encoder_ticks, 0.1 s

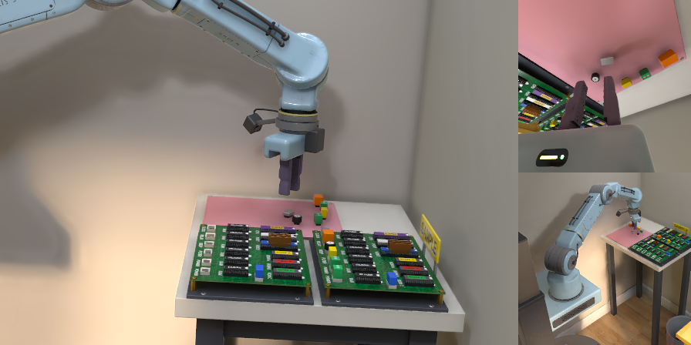R joints -22 64 -11 56 -9 72 20, 709 211 59, 0 -1 -100, 46 89 0, 26. Torso joints 420. Camera 630 -1143 416, 2 97 -24, 100 0 6
1793,2776,1928,2681,1940,2867,2276,26,420

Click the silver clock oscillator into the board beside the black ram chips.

1781,2813,1922,2633,1946,2886,2315,26,420
